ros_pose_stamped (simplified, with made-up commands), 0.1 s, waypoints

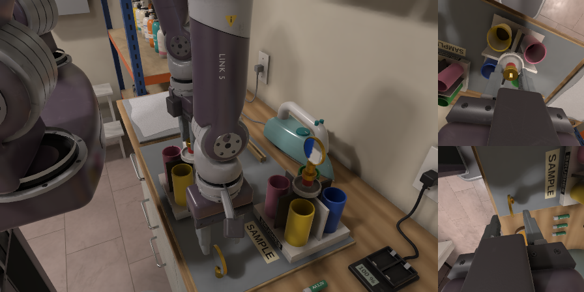R 288 -238 1004, -1 0 -100, 100 -3 -1, 46. L 331 4 1055, 0 -1 -100, -17 99 -1, 35. Base. Camera 152 -543 1439, 34 74 -58, 91 -42 -1
right_pose: {position: {x: 0.2884, y: -0.2384, z: 1.0044}, orientation: {x: -0.718, y: -0.696, z: 0.002, w: 0.004}}
right_gripper: {position: 0.0460}
left_pose: {position: {x: 0.3305, y: 0.0039, z: 1.0548}, orientation: {x: 0.084, y: -0.996, z: 0.003, w: 0.002}}
left_gripper: {position: 0.0351}
base: {forward: 0.0000, left: 0.0000, turn_left: 0.000}

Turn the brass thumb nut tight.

right_pose: {position: {x: 0.2887, y: -0.2385, z: 1.0043}, orientation: {x: -0.722, y: -0.692, z: 0.001, w: 0.005}}
left_pose: {position: {x: 0.3305, y: 0.0037, z: 1.0553}, orientation: {x: 0.211, y: -0.977, z: 0.003, w: 0.001}}
left_gripper: {position: 0.0360}
base: {forward: 0.0006, left: 0.0000, turn_left: 0.001}
